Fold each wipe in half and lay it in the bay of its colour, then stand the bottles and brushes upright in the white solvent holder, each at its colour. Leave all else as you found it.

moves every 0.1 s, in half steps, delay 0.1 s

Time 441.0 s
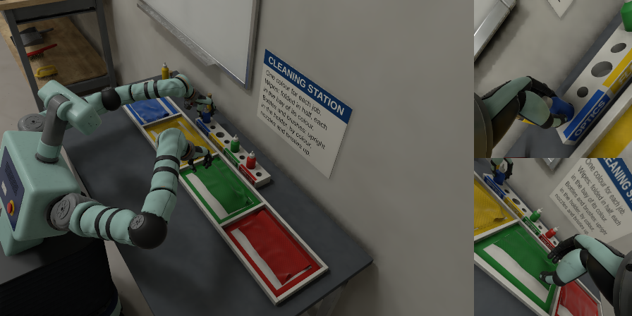C543 R484727476505600504580494559027t513519604i518559605m503559605e458695386 L482751580508600504411509456029t513483604i517441605m503441605e385727565

Lt500487497i500508498m501504499
Lt500496500i500503500m500501500
Lt500501500i500499500m500499500
Lt500501500i500499500m500499500
Lt500501500i500498500m500498500
Lt500502500i500498500m500498500
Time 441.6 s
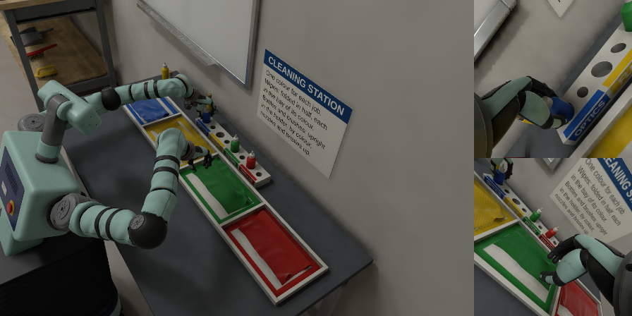C543 R484727476505600504580494559027t513519604i518559605m503559605e458695386 L482751580508600504411509456033t513485605i518439605m503439605e385727565

Lt500505500i500494500m500494500
Lt500507500i500492500m500492500
Lt500504500i500494500
hold
hold
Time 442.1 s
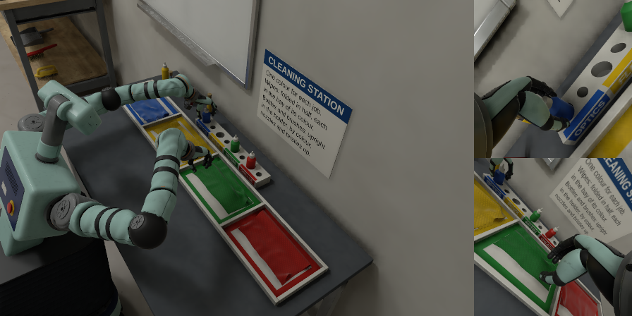C543 R484727476505600504580494559027t513519604i518559605m503559605e458695386 L482751580508600504411509456046t513491605i518432605m503432605e385727565

hold
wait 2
L496486499502500498500
L496474499
L496462499500500500500
